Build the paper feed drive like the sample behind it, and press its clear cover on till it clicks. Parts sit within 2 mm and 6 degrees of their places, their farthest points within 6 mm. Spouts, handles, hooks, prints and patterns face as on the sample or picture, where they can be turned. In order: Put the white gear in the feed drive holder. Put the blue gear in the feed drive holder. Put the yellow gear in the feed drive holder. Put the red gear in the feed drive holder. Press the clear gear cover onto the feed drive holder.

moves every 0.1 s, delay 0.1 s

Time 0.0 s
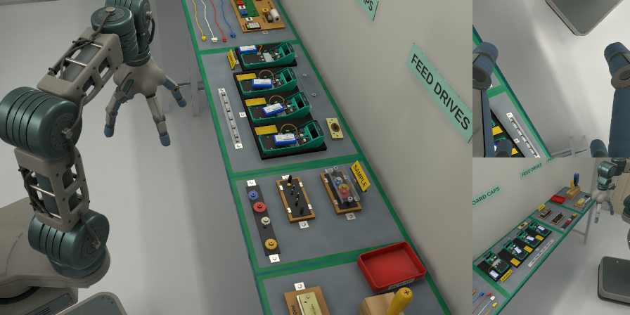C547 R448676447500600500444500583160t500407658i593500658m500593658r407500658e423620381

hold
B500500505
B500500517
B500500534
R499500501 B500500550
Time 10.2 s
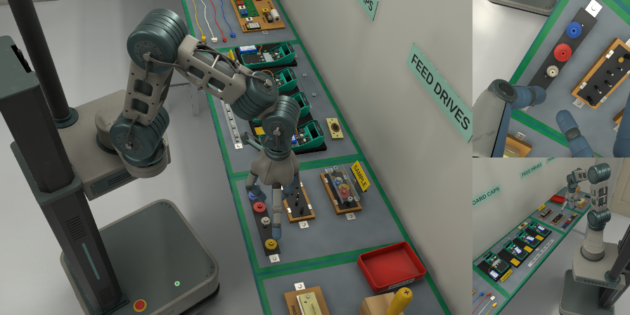C547 R523721423500600500600500502025t500478657i624500638m500522657r376500638e462622441

R500500500500500500500
hold
hold
R500503501
R499508502
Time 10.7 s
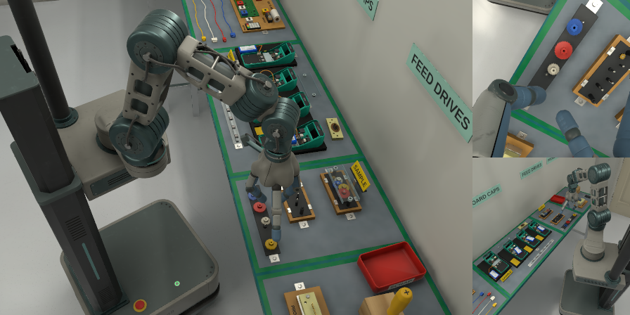C547 R523721423500600500600500502025t500478657i624500638m500522657r376500638e462622441

R498515503
R498521504
R498528505
R497532505
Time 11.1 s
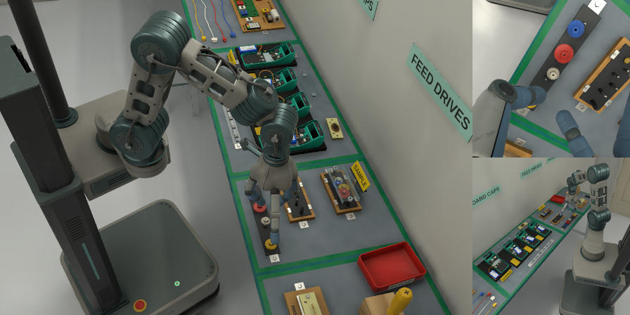C547 R523729424500600500600500502025t500478657i624500638m500522657r376500638e466624440

R497530505
R497525504
R498517503
R498511502
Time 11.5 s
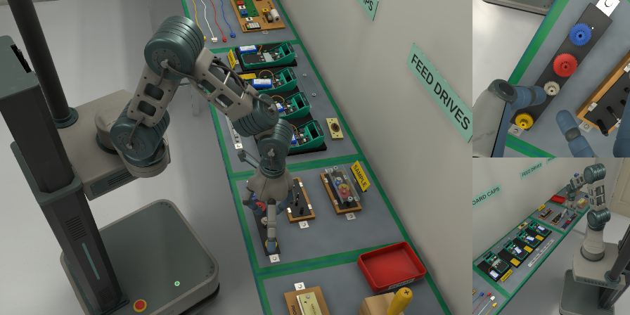C547 R522741426500600500600500502025t500478657i624500638m500522657r376500638e471626439

hold
hold
R500500500
hold
hold
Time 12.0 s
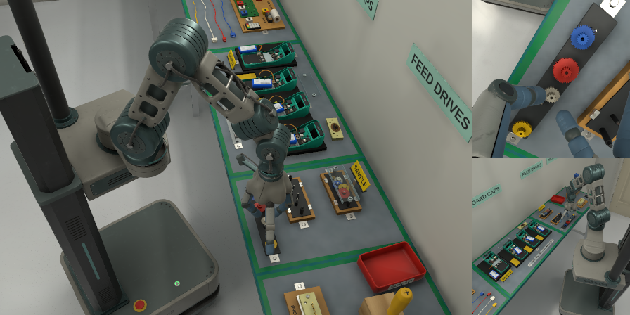C547 R521743426500600500600500502025t500478657i624500638m500522657r376500638e472626439

R500502500
R500506500
R500511500
R501513500
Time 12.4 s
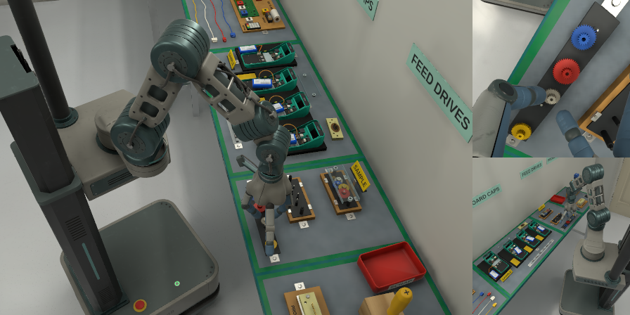C547 R521745426500600500600500502025t500478657i624500638m500522657r376500638e474627439

R500512500
R500508500
R500504500
hold
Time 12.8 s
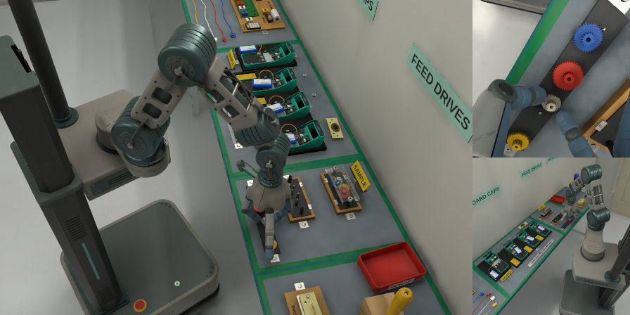C547 R521749426500600500600500502025t500478657i624500638m500522657r376500638e476628438

hold
Rt500505500m500495500
hold
Rt500505500m500495500
Rt500505500m500495500
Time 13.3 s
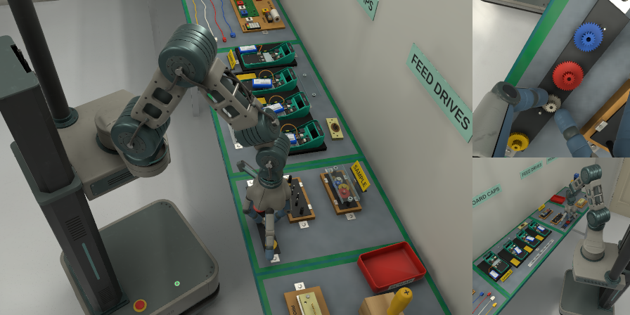C547 R522749426500600500600500502016t500483657i624500638m500518658r376500638e476628438

Rt500505500m500495500
Rt500503500m500495500
Rt500502498i499500501m500496497r501500501
Rt500507497i495500504m500490495r505500504
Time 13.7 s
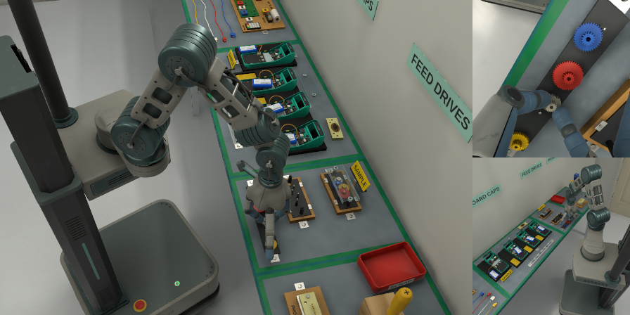C547 R522748426500600500600500502010t500486658i624500638m500515658r376500638e476628438

R500500500i493500506r507500506
R500496500i493500505r507500505
R500491500500499500500i493500505r507500505
R500482501500498500500i493500505r507500505
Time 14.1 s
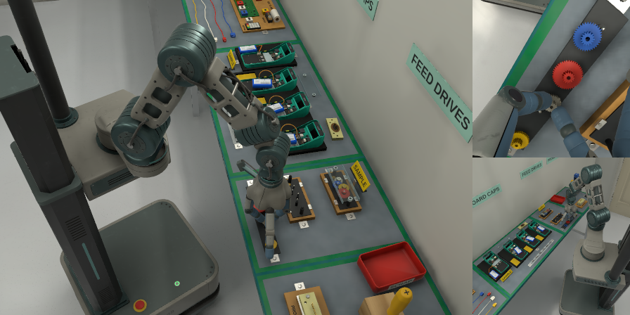C547 R522747426500600500600500502006t500488657i616500644m500513657r384500644e475628439

R502475504500496500500
R508475511500494501500i495500503r505500503
R515481518500492501500i495500503r505500503
R523490528500489500500
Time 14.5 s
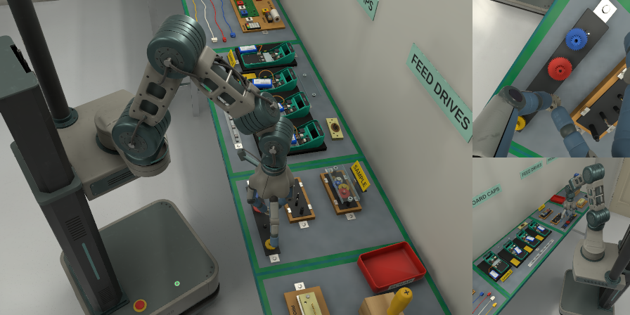C547 R525737430500600500599500511006t500488657i610500648m500513657r390500648e472625442

R528497535500487500500e517505514
R530500539500487500500i498500502r502500502e522508515
R530501538500487500500
R525504532500489500500i497500502r503500502
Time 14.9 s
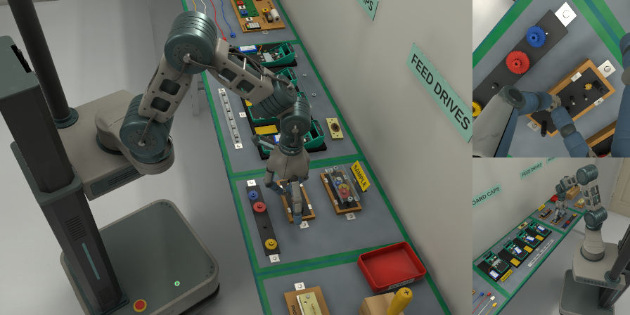C547 R537737445500600500596500529006t500488657i607500650m500513657r393500650e480627449

R519507524500492500500i495500503r505500503
R510509512500496499500
R504509505
R500506501
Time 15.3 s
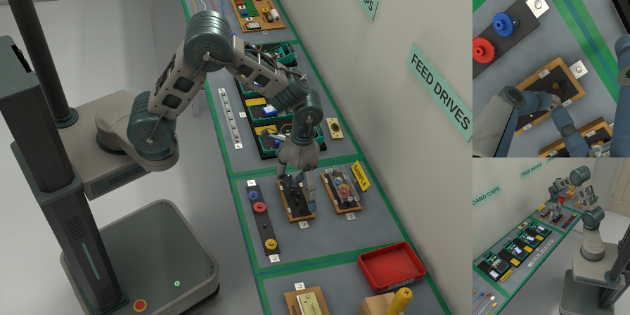C547 R542740452500600500593500536006t500488657i603500653m500513657r397500653e486630452

hold
hold
hold
hold
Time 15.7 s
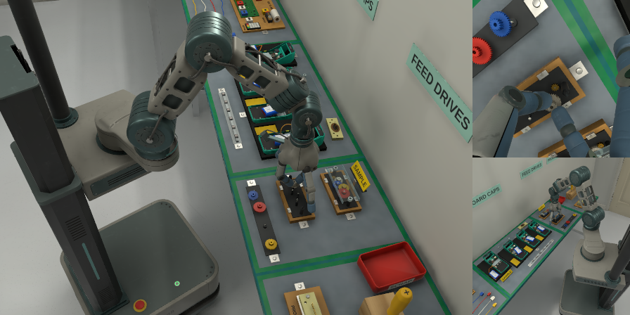C547 R542741452500600500593500536006t500488657i603500653m500513657r397500653e486630452

R500501499
R500502499
R500504499
R500504500
R500504500
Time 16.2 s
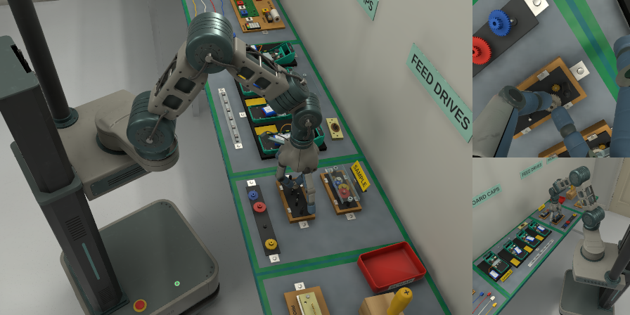C547 R542742452500600500593500536006t500488657i603500653m500513657r397500653e487630452

R500505500
R500506500
R500506500
R500505500
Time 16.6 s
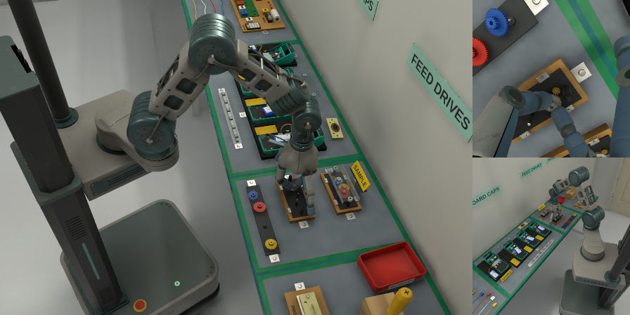C547 R542744452500600500593500536006t500488657i603500653m500513657r397500653e488631452

hold
hold
hold
Rt500503498m500495498
Rt500501499m500499499
